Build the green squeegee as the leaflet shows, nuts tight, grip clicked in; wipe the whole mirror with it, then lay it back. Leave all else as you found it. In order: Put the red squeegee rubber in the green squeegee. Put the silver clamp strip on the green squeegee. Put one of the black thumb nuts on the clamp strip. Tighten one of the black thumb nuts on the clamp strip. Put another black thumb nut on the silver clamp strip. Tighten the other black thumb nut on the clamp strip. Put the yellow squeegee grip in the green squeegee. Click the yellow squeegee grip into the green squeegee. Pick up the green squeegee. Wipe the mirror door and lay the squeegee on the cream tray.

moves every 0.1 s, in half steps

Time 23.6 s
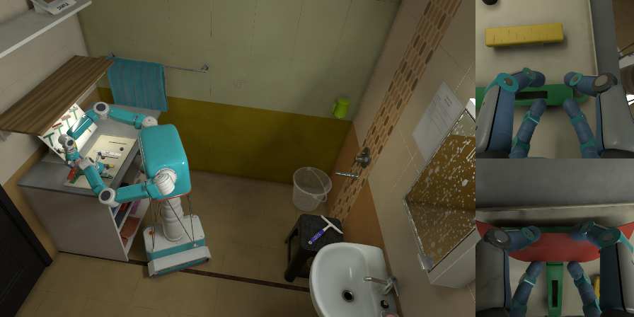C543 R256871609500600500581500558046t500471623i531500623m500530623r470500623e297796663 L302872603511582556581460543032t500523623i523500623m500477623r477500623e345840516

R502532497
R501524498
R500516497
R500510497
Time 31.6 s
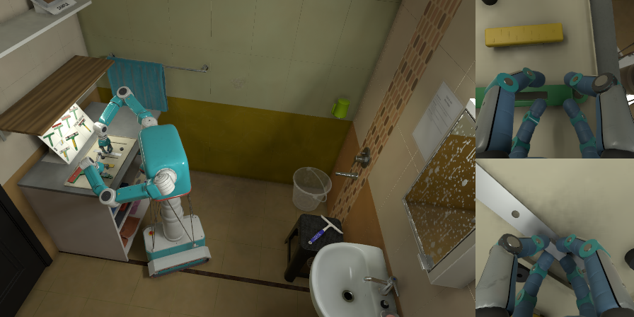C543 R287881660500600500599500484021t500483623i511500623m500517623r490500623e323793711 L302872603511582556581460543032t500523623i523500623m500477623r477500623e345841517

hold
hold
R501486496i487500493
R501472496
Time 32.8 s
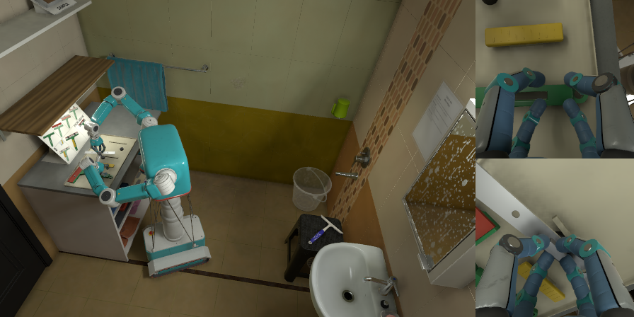C543 R280871648500600500600500503020t500483623i511500623m500517623r490500623e316789702 L302872603511582556581460543032t500523623i523500623m500477623r477500623e345841517

R461504431500468500500
R461504431500468500500
R461504433499470502500
R461502433499470502500e474508454
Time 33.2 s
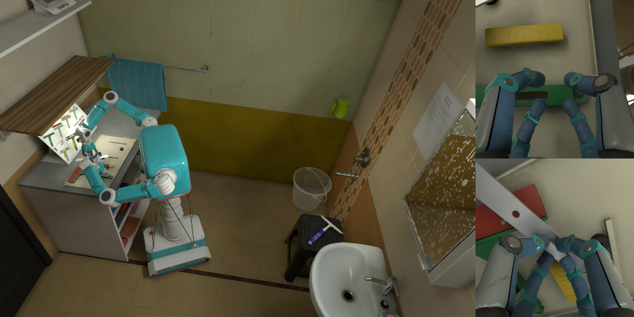C543 R271871632500600500596500530020t500483623i511500623m500517623r490500623e306790688 L302872603511582556581460543032t500523623i523500623m500477623r477500623e345841517

R461502433500470500500
R463502432502470501500
R463504435500470500500
R465504438500472500500
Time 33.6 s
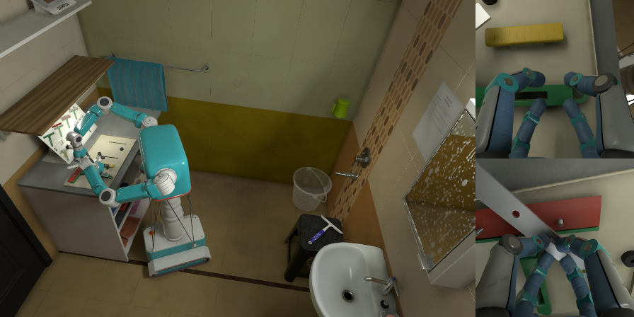C543 R262872618500600500586500550020t500483623i511500623m500517623r490500623e300793674 L302872603511582556581460543032t500523623i523500623m500477623r477500623e345841517

R471504448500476500500
R475502455499480502500
R483502468499486502500t500510495r512500493
R489502480500484500500
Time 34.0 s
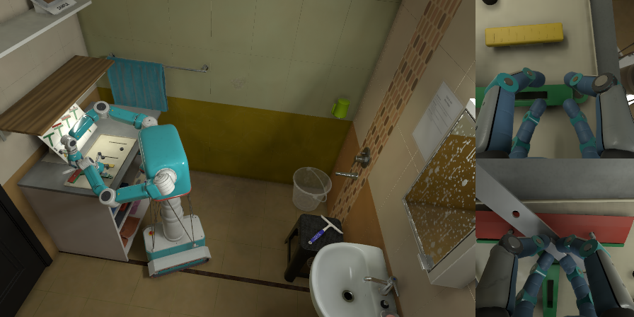C543 R258872610500600500579500561020t500483623i511500623m500517623r490500623e297796664 L302872603511582556581460543032t500523623i523500623m500477623r477500623e345841517

R494502488500454500500
R497502493500422500500
R500502497502406501500
R501500498502408501500
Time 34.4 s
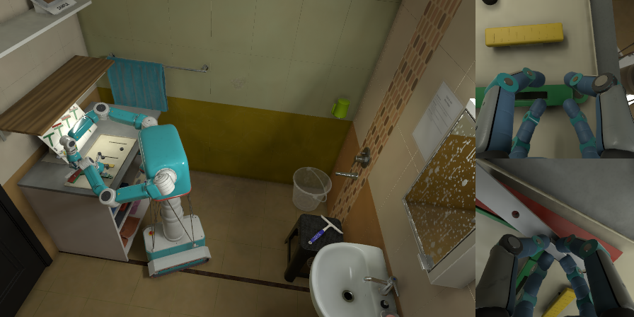C543 R257872609500600500541500591020t500483623i511500623m500517623r490500623e297798664 L302872603511582556581460543032t500523623i523500623m500477623r477500623e345841517

R501500498500442500500
hold
R501502498500498500500
Ri488500493m501485492
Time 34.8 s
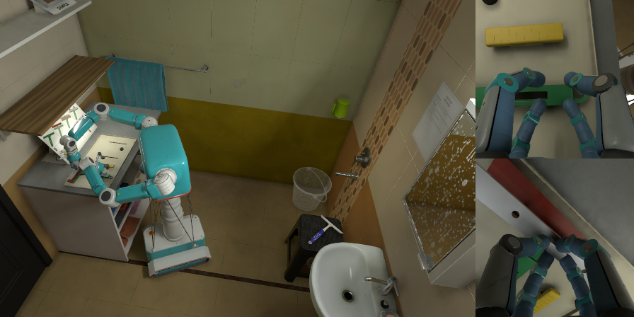C543 R257872609499600500516500599020t500483623i511500623m500517623r490500623e296799664 L302872603511582556581460543032t500523623i523500623m500477623r477500623e345841517

R500504497500500500500
R500510497
R501516498
R501518498
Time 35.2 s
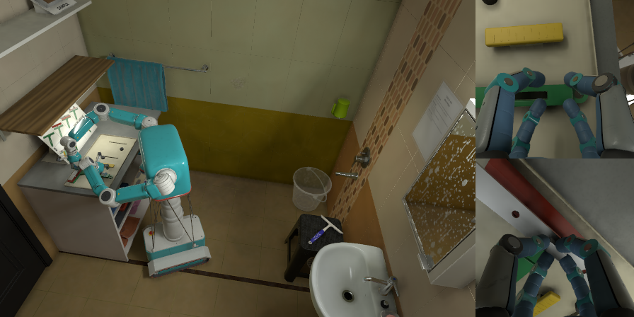C543 R257874609499600500516500599020t500483623i511500623m500517623r490500623e296800664 L302872603511582556581460543032t500523623i523500623m500477623r477500623e345841517

R500516497
R501510496
R501506496
R502506497
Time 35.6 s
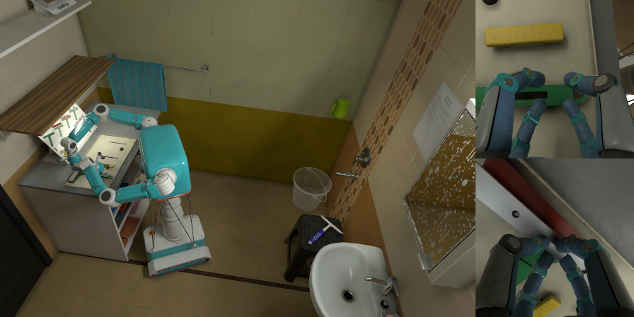C543 R257876609499600500516500599020t500483623i511500623m500517623r490500623e296801664 L302872603511582556581460543032t500523623i523500623m500477623r477500623e345841517

R501506498
R500506500
hold
R500506500i489500494r512500494
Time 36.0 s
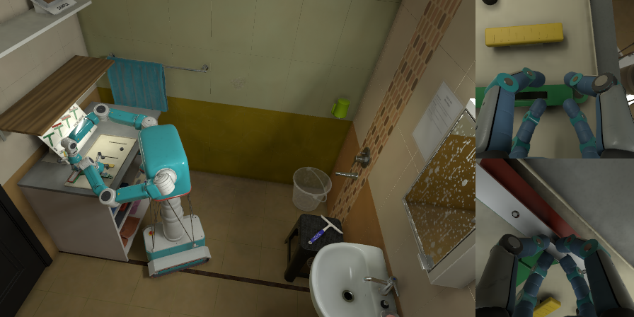C543 R257877609500600500516500599020t500483623i511500623m500517623r490500623e296801664 L302872603511582556581460543032t500523623i523500623m500477623r477500623e345841517

R500506497
hold
hold
hold
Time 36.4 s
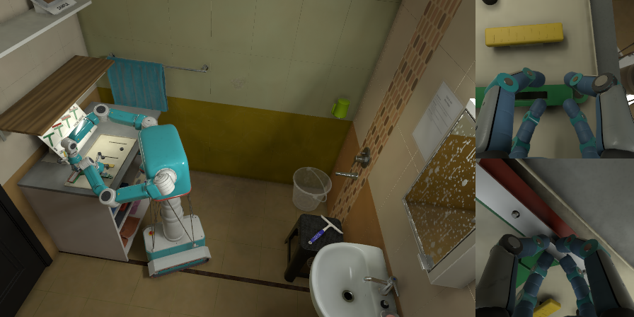C543 R257877609499600500516500599020t500483623i511500623m500517623r490500623e296802664 L302872603511582556581460543032t500523623i523500623m500477623r477500623e345841517

R501508498
R501512498
R501510496
R501504496
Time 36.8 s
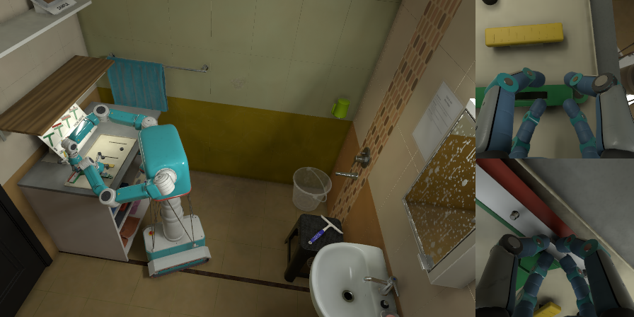C543 R257879609500600500516500599020t500483623i511500623m500517623r490500623e296803664 L302872603511582556581460543032t500523623i523500623m500477623r477500623e345841517

hold
hold
Rt500508496i492500496m501488494r509500495
Rt500503499i497500499m500496499r503500499
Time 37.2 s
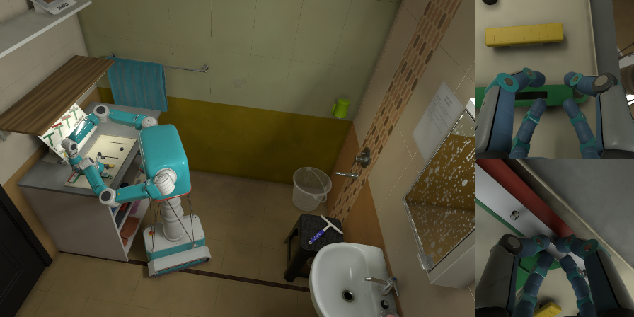C543 R257879609500600500516500599020t500483623i511500623m500517623r489500623e296803664 L302872603511582556581460543032t500523623i523500623m500477623r477500623e345841517

Rt500499500i501500500m500501500r499500500
Rt500498500i502500500m500502500r498500500
Rt500497500i503500500m500503500r497500500
Rt500496500i504500500m500504500r496500500
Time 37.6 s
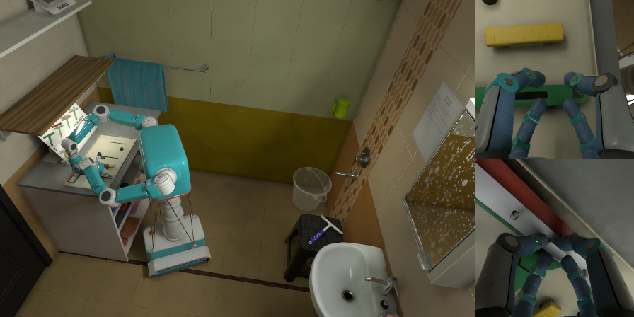C543 R257879609499600500516500599025t500481623i513500623m500519623r487500624e296803664 L302872603511582556581460543032t500523623i523500623m500477623r477500623e345841517

Rt500496500i508500500m500504500r491500500
Rt500499500m500501500
hold
hold
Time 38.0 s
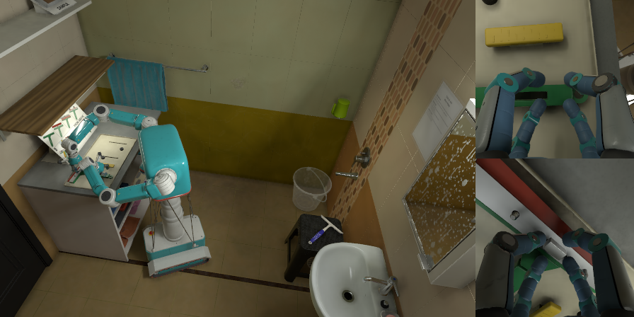C543 R257879609499600500516500599030t500478623i521500623m500522623r479500624e296803664 L302872603511582556581460543032t500523623i523500623m500477623r477500623e345841517

hold
R500494497e502494514
R500484497
R500474497
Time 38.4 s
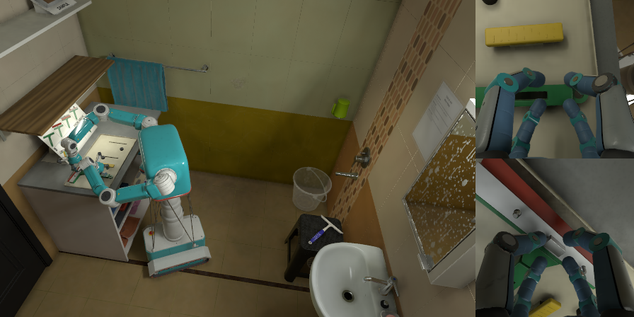C543 R257876609499600500516500599030t500479623i521500623m500521623r478500624e296801664 L302872603511582556581460543032t500523623i523500623m500477623r477500623e345841517

R501470498
R501474498
R501482498
R500492497
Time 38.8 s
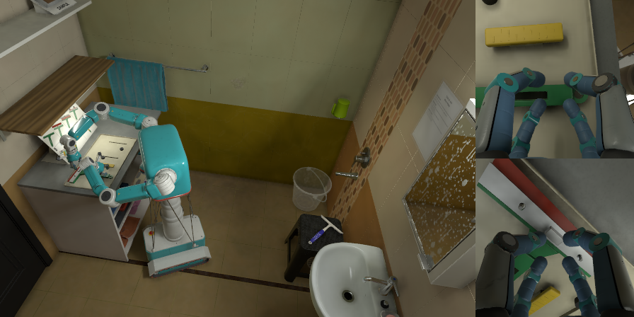C543 R257871609499600500516500599030t500479623i521500623m500521623r478500624e297798664 L302872603511582556581460543032t500523623i523500623m500477623r477500623e345841517

hold
hold
R507502505500496500500t500498500i502500500m500502500r499500500 L508498496502496501500t500495500i497500500m500504500r504500500
R512504514500490500500 L515498496502494501500t500494500i490500500m500505500r510500500
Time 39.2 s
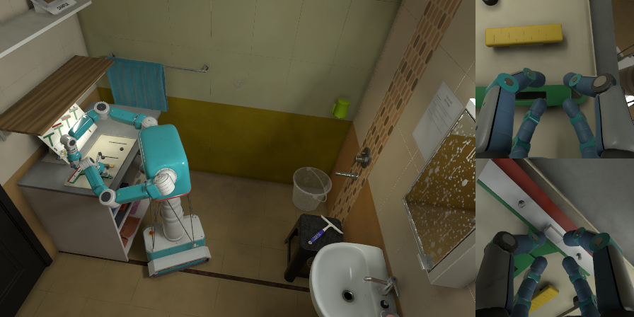C543 R258871610499600500515500599030t500478623i521500623m500522623r478500624e297798665 L302872603511582556581460544030t500522623i523500623m500478623r478500623e345841516

R519504521500484500500t500499500 L515506496t500494500m500505500r505500500
R524504529500480500500 L512514496500496500500t500494500i495500500m500505500r505500500
R528504537500474500500 L507520497i497500500m500505500r504500500
R533504543501470498500 L502518497t500497498i496500498m500504498r505500498
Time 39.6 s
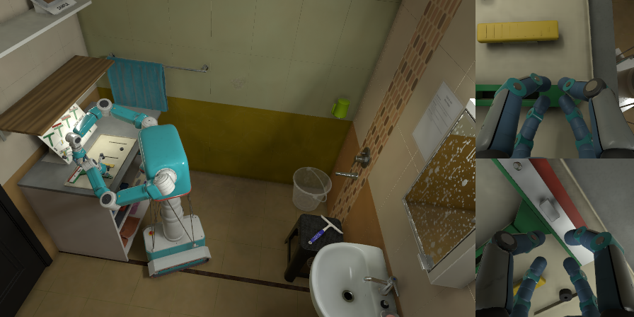C543 R263871617499600499497501600033t500477623i523500623m500523623r478500624e299797673 L305874603509582556579460546016t500514623i514500623m500484623r485500623e346844514

R535504547501470498500 L502512497t500492496i487500494m500512494r513500494
R535506547500468500500 Lt500500501i499500500m500502500r501500500
R536506545500468500500 Lt500502502i503500502
R536506545501468498500
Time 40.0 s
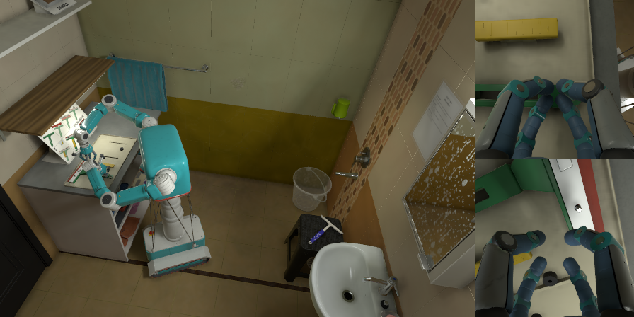C543 R270872627499600499476501597033t500477623i523500623m500523623r478500624e303796685 L305875603509582556579460546010t500512623i510500622m500489622r489500622e347844513

R536506545501468498500 Lt500501500
R534504546500468500500
R535504544500470500500
R534504542501472498500
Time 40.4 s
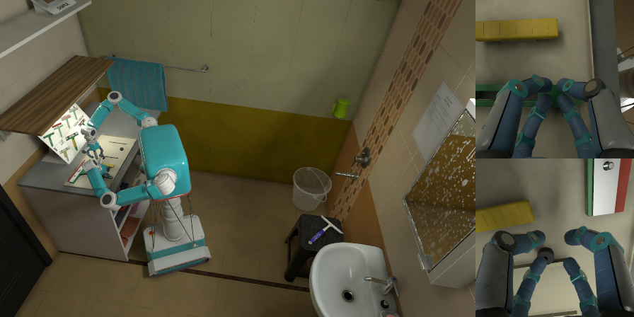C543 R278873638499600499454501589033t500477623i523500623m500523623r478500624e309795696 L305875603509582556579460546012t500513623i513500623m500487623r487500623e347844513

R529506535501476498500e537496548
R522506531500480500500
R516502519500484500500
R512502511501490498500
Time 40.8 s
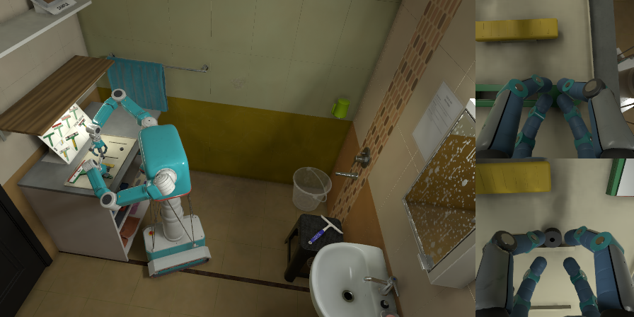C543 R283873645500600499440501580033t500477623i523500623m500523623r478500624e315794703 L305875603509582556579460546012t500513623i513500623m500487623r487500623e347844513

R505502503
R501502498500498500500 L500502497
hold
hold
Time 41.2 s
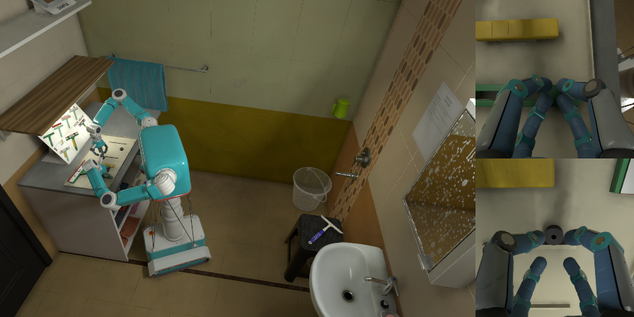C543 R284873646500600499438501579033t500477623i523500623m500523623r478500624e315794704 L305875603509582556579460546012t500513623i513500623m500487623r487500623e347844514

R501514496
R501526496
R501532496
R502530494
